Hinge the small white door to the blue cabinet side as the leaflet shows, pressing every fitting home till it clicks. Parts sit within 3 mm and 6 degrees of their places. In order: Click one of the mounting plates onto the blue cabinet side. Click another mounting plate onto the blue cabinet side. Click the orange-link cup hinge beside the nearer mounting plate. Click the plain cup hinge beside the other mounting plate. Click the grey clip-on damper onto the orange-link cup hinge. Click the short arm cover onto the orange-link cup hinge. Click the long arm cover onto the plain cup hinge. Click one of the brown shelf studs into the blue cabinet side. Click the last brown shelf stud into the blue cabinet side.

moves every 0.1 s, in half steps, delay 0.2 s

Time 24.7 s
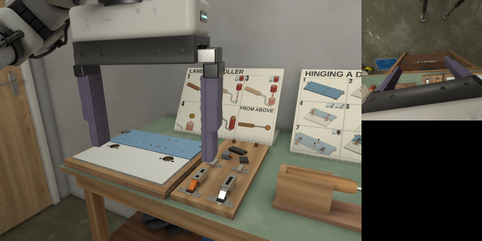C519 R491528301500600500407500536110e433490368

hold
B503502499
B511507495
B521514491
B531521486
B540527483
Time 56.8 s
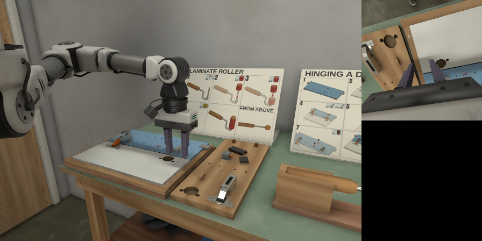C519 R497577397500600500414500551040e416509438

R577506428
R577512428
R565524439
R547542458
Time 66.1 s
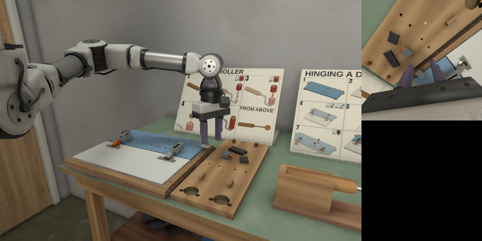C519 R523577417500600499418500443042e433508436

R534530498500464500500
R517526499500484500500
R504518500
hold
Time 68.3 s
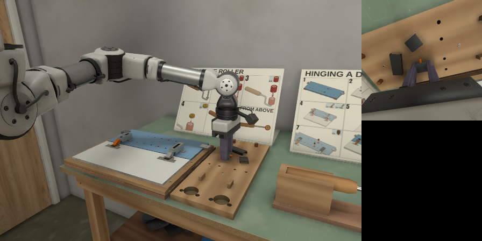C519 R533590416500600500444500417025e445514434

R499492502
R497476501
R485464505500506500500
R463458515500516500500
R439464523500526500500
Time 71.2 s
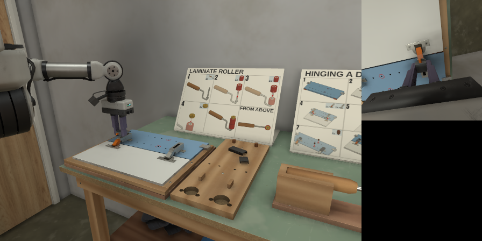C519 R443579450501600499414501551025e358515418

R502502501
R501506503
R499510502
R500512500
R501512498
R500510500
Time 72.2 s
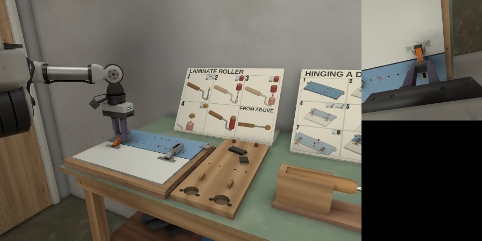C519 R443582451501600500414501551025e358517418

R502502501
R500502500
hold
hold
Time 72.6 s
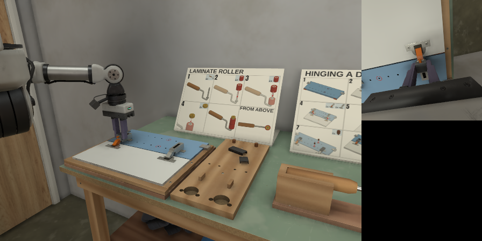C519 R443582451500600499414501551025e358517418

hold
hold
R500500500
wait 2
R500498500500502500517
hold
R500498500500500500500
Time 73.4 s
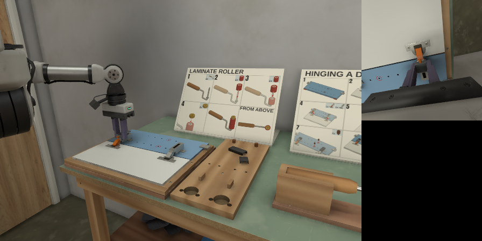C519 R443582451501600499414501551025e358517418

hold
hold
hold
R500492500
R500474500
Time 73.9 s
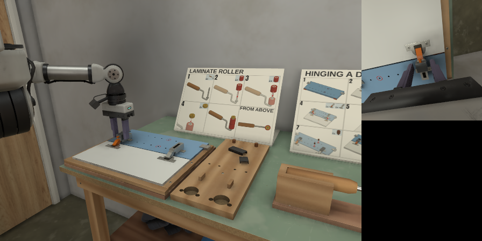C519 R443582451501600499414501551042e358516418

R512458496
R534454486500496500500
R559464477500494500500
R580482469500492500500
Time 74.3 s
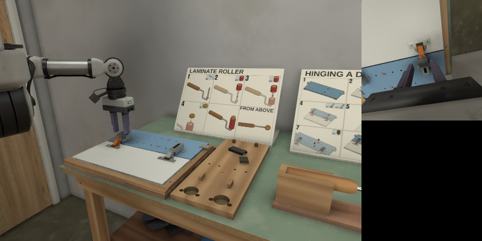C519 R445576450501600500414501551042e359514418

R592496465500492500500
R596504463498490499500
R595508464498490499500
R595508464500490500500
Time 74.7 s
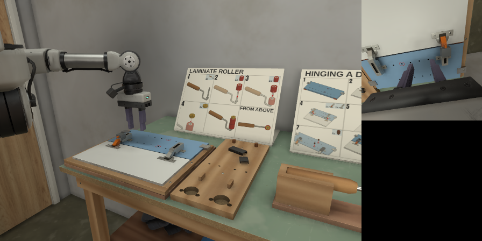C519 R462572443500600500411501546042e370510426

R595508464500490500500
R595506464501490498500
R594506461501492498500
R594506461500492500500
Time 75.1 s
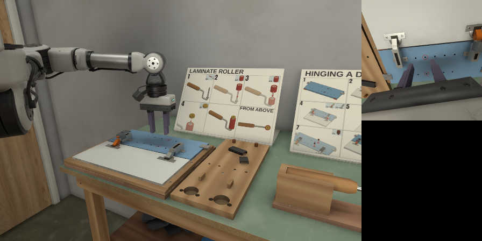C519 R482574435500600499408500539042e389509434

R595508464500490500500
R595508464501490498500
R595506464499492497500
R593506463498490499500
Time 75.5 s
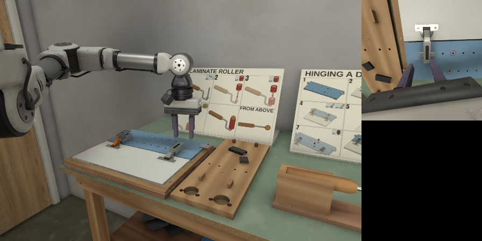C519 R503576427500600499405500532042e410509438

R593506463500490500500
R593506463501490498500
R595508464501492498500
R595512464501492498500
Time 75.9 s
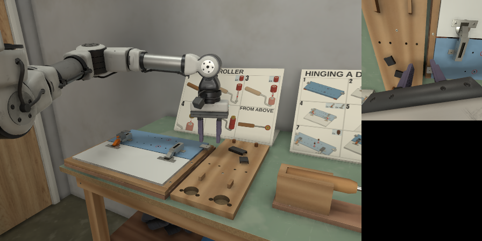C519 R523577418500600499403500525042e432511437

R583520469501492498500
R562530475501492498500
R539532486
R518528494
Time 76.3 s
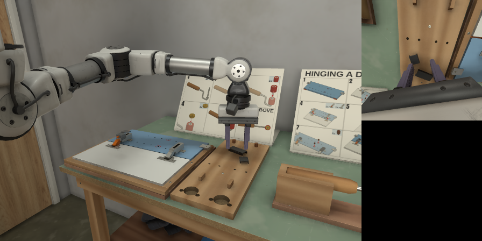C519 R541581411500600499402500519042e451513431

R506518499
hold
R500502500500500500500
hold
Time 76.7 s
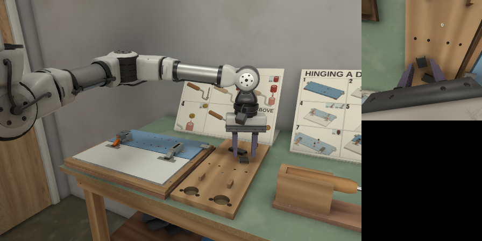C519 R545586409501600499402501518042e457517429

hold
R500508500
R500516500
R500520500
R500518500
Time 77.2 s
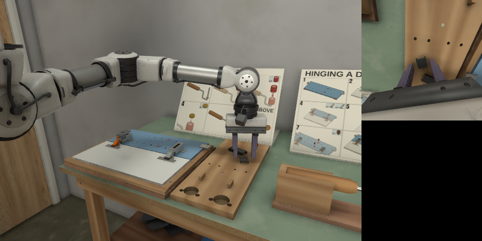C519 R545587409501600499402501518042e457517429

R500510500
hold
hold
R500500500500500500460
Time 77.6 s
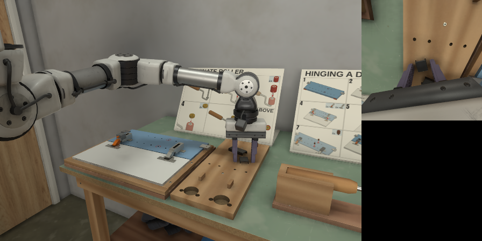C519 R545590409501600499402501518042e457519429

R500500500500500500460
R500500500500500500460
R500500500500500500465
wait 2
R500490500
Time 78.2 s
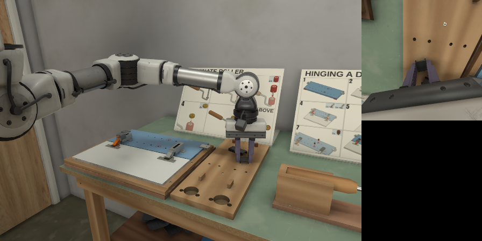C519 R545590409500600499402501518025e457519429

R499476502
R484464507
R462460516500502500500
R440466529499506502500
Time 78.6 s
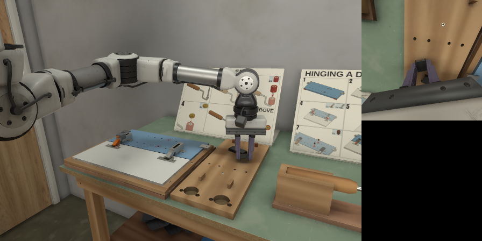C519 R545587410501600499402501518025e457518429

R423474537499508502500
R413484543500508500500
R408490542500510500500
R408492542499510502500
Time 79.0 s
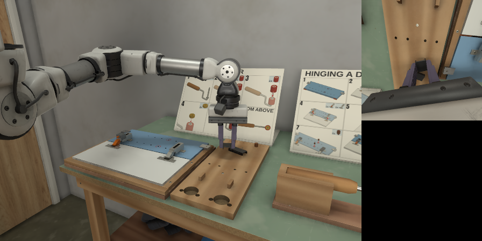C519 R531580416501600499402501522025e445513434

R410492543499510502500
R410490543499510502500
R408490542500510500500
R408492542500508500500
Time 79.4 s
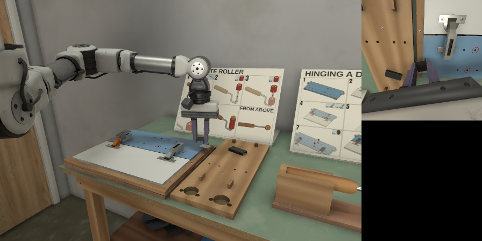C519 R511578426501600499404501529025e424511438

R408492542499508502500
R410492543499510502500
R410490543502510501500
R408490542502510501500
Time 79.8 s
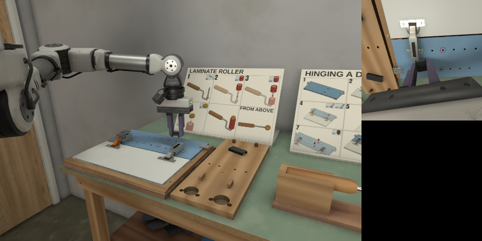C519 R492576435501600499407501536025e403510437

R408490542499508502500
R409492541499508502500
R411492542500510500500
R410494543500510500500
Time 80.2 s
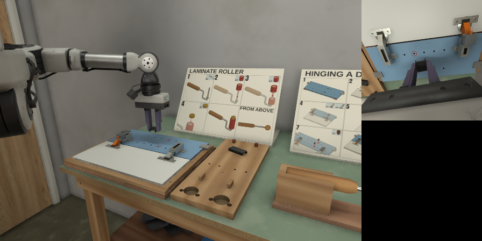C519 R472574445501600499409501542025e384509432

R408498542499510502500
R420510538499508502500
R441526527500506500500
R466534517502504501500
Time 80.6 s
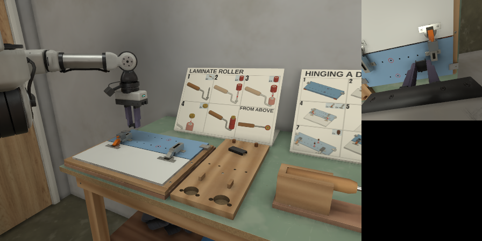C519 R453573454501600499413501549025e369510425

R487530506
R497520501
hold
hold
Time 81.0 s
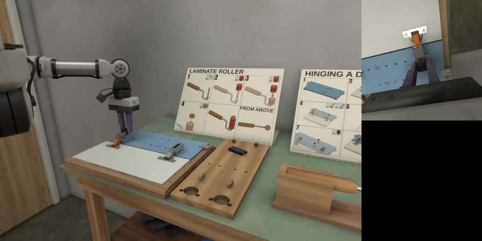C519 R447579457500600499414501551025e363514422

hold
R500502500
hold
R500504500
R500508500
R500512500
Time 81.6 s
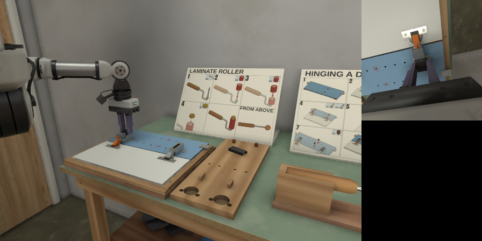C519 R447580457500600500414501551025e363514422

R500512500
R500512500
R500512500
R500514500
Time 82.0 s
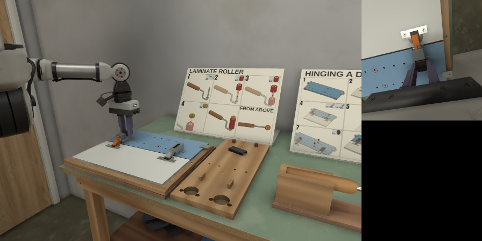C519 R447582457501600499414501551025e363515422

R500518500
R500522500
R499500502
hold
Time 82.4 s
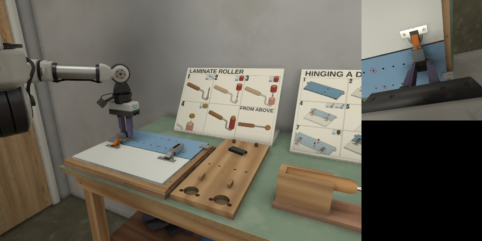C519 R447583457501600500414501551025e363516422

hold
hold
hold
hold
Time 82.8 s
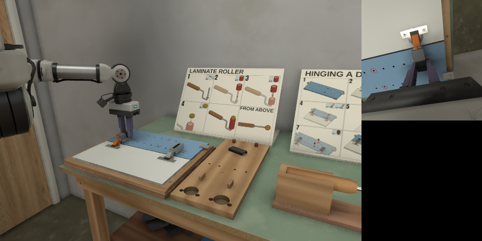C519 R447583457501600499414501551025e363516422

R500500500
hold
hold
R500498500500500500517
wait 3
R500500500
hold
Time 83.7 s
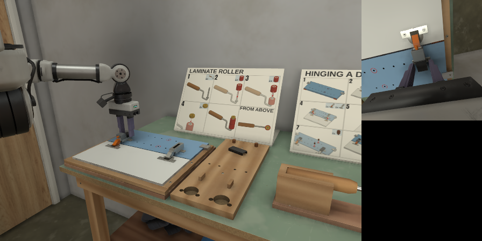C519 R447583457501600499414501551042e363516422

R500492500
R503478499
R518468494500496500500
R542464488500488500500
R568472481500480500500
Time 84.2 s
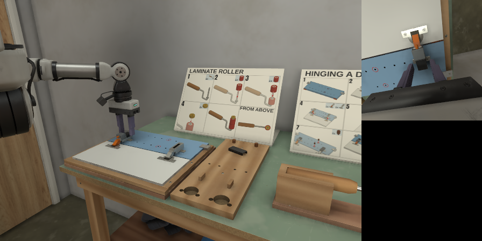C519 R447580457501600499414501551042e363515422

R587488473500470500500
R595500471500466500500
R598504471500464500500
R599504472500464500500
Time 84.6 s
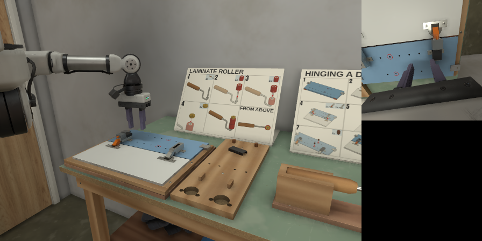C519 R460575453501600500407501538042e373511427

R600504470500464500500
R600504470499464497500
R598504471499464497500
R598504471500464500500
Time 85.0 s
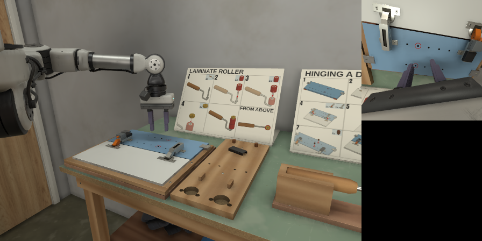C519 R481576447500600499401500512042e392509435

R599504472500464500500
R599504472501464498500
R598504471501466498500
R598504471501466498500
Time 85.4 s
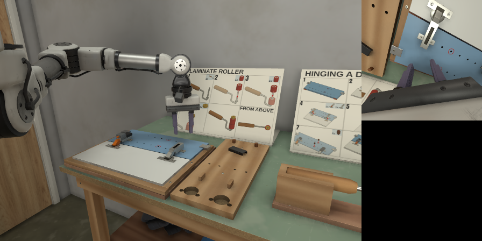C519 R503577440500600499401500484042e412509438

R600504470501464498500
R599506472500464500500
R598510471500464500500
R587518473501468498500
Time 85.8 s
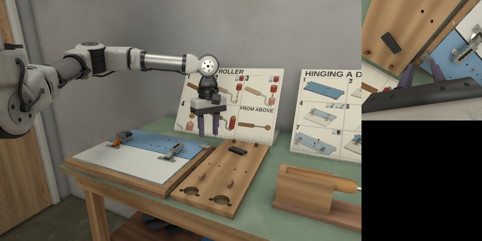C519 R524578433500600499409500459042e434510436

R566528480501476498500
R540532489501484498500
R518528494
R506520499
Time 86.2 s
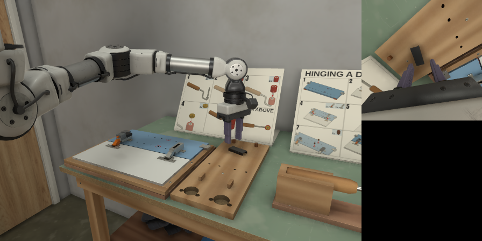C519 R542582427500600499421499439042e452513431

hold
hold
hold
R499508502
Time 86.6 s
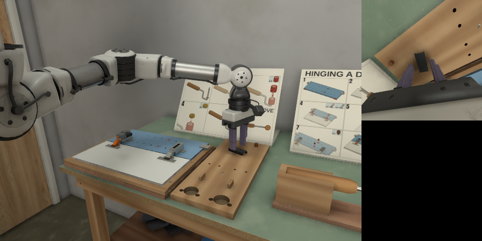C519 R545586427500600500423500436042e455516430

R500516500
R500520500
R500518500
R500512500
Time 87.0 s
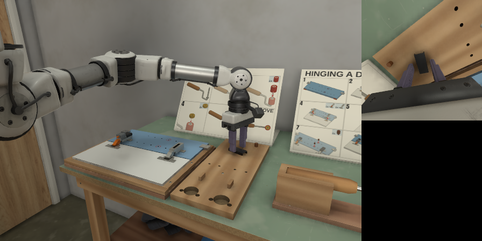C519 R545588427501600500423500436042e454516430

hold
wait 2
R500500500500500500460
R500500500500500500460
R500500500500500500460
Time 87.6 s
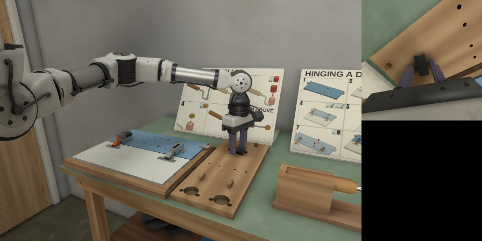C519 R545590427501600500423500436042e455518430

R500500500500500500466
hold
hold
R499492502
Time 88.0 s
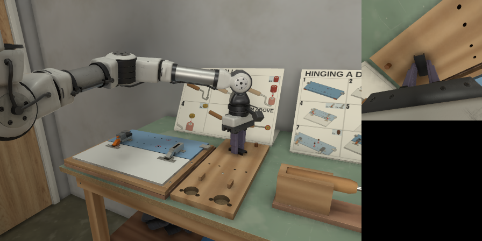C519 R545590427501600500423500436025e455518430

R497476501
R484464500500508500500
R462456498500522500500
R439458496499538502500
R422468494499552502500
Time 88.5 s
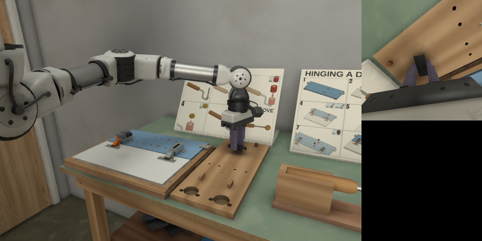C519 R543586427501600500421500438025e453515431

R413478496499562502500
R411482497499564502500
R412484495499564502500
R412484495499564502500
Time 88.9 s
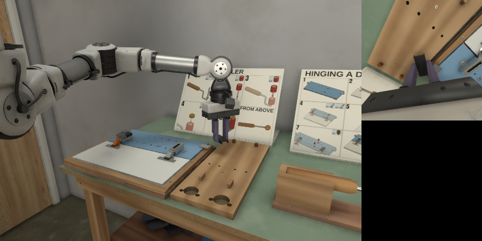C519 R528579426501600500405501470025e437510435

R410486494499564502500
R409490496499564502500
R418500496499558502500
R434518497499546502500
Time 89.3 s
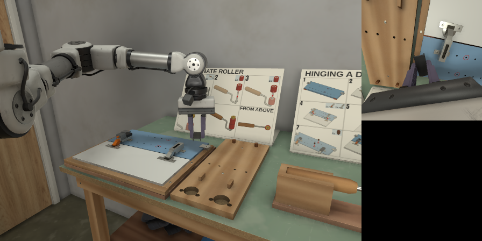C519 R509575425501600499402501517025e419509438

R457528497500530500500
R482528498500514500500
R496518500
R500508500
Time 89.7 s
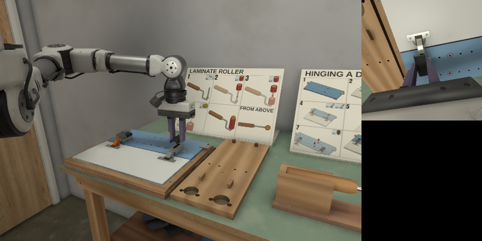C519 R494578425501600499413501550025e404511438

hold
hold
hold
R500502500
R500504500500498500500
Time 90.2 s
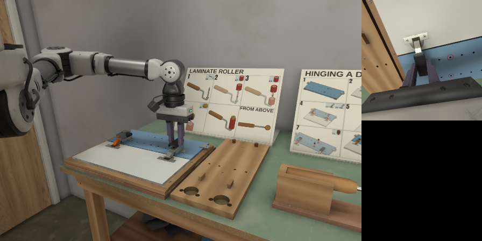C519 R494580425500600499414501551025e404512438

R500508500
R500510500
R500512500
R500512500
